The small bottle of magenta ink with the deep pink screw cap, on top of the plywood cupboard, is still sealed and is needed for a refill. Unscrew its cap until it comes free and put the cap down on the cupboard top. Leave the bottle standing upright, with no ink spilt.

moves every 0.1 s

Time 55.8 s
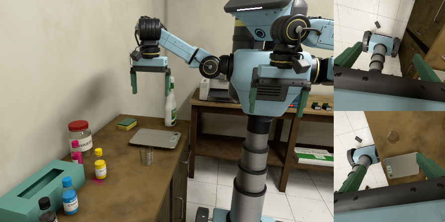C519 R485557447499600500403499524110e479503522 L574559398500600500403500524110e648516404

R500500500500500500493 L500500500500500500495
R497501500500503500500 L497503502500502502500
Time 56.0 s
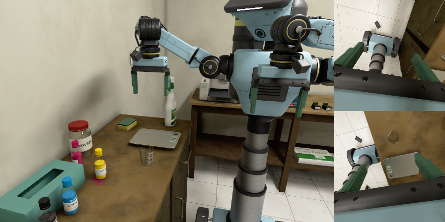C519 R485557447499600500403499524103e480503522 L574559398499600500403499524105e648516404

R492504499500507500492 L491506504500506506494
R485507498500512500500 L483511507499511511500
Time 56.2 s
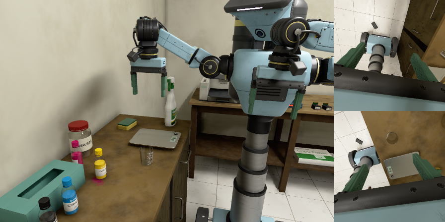C519 R483558447499600500405499531096e479503522 L571561399493600500405494530099e648517404

R477511497500519500492 L476517511499516515495
R470514496500525500500 L472520513498519518500
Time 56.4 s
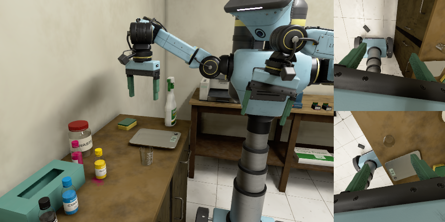C519 R477561446499600500411500546088e479503521 L566565402481598501411483543094e649521402

R465517496500530500493 L470520513496519519494
R461519496500533501500 L470519514494519520500
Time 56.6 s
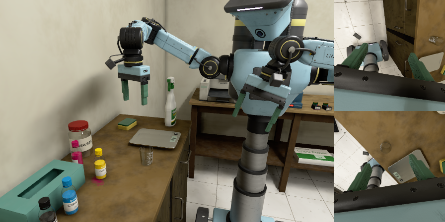C519 R469565445500600500425500566081e478504520 L559569405467594501422472556088e650527401

R459519496500534501493 L470519514493519520495e506525495
R459518495500534500500 L470519514492518520500e505526496
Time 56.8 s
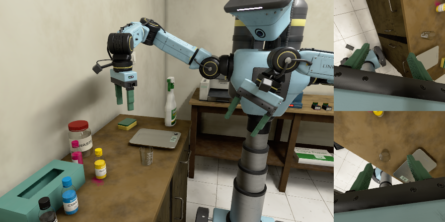C519 R460569444499600500445500583074e478505517 L552573408453588501436465568083e652532400

R459519495500535500493 L470519514491517520494e503528497
R459519495500535501500 L471519514489516520500e500528498
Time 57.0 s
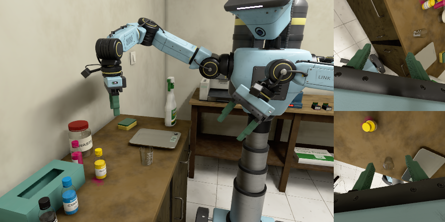C519 R450573443500600501469499595067e476505513 L545577411440580502451462578077e652538399

R459519495500534501493 L471519514488515520495
R460519496500534500500 L471519514487514519500
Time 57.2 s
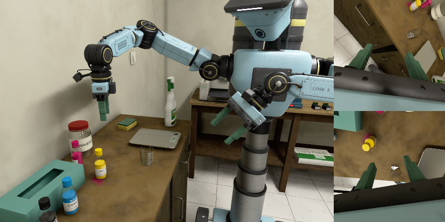C519 R441578442500600501495499600060e475508508 L539582414429571502466463587072e652545399

R459518495500534501500 L471517513486514520500
R459519495500534501500 L472519513485513520500
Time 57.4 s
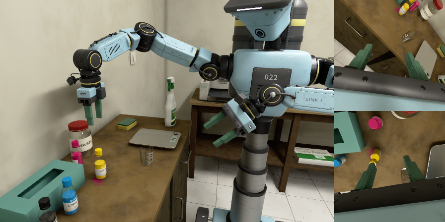C519 R432582441500600501522499598060e474510502 L533585417420559503481469593072e650552400

R460518495499534501500 L472518513484511520500
R463516496499531501500 L472517513483509520500
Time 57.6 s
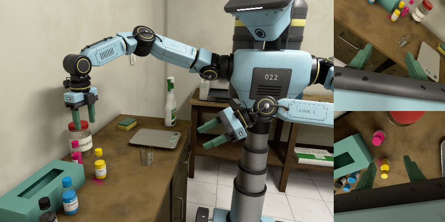C519 R424586440500600500546500589060e474514495 L526589420412547503492479598072e649560402

R469514496499526500500 L473517513483508520500
R477511496500520500500 L479515511485506516500
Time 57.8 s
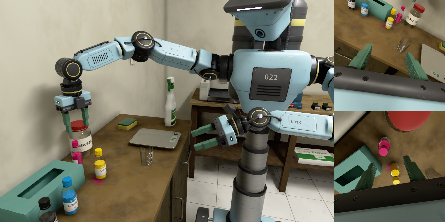C519 R418589439501600500561499579060e473519488 L521593423406534503501491600072e646570405

R484507497500514501500 L485511508489503512500
R491504498499507501500 L491506504494501507500
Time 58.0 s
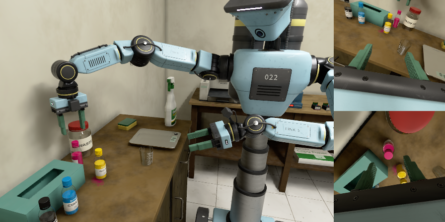C519 R415590438500600500568500573060e474523483 L518595425404527503503499600072e645577409

R496502500 L497503502497500503500
R499500500500500500500
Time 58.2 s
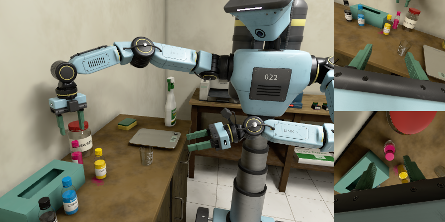C519 R414590439500600500569500573060e474524483 L518595425403526503503501600072e644580410

L500501499
R500500500500500500495
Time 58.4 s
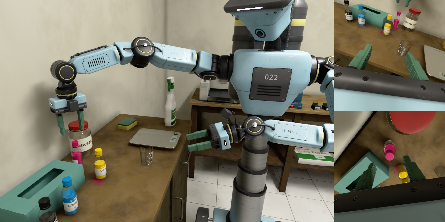C519 R414590438500600500569500573060e474525482 L518595425403526502503501600072e644580410

R500503500
R501508500500500500491
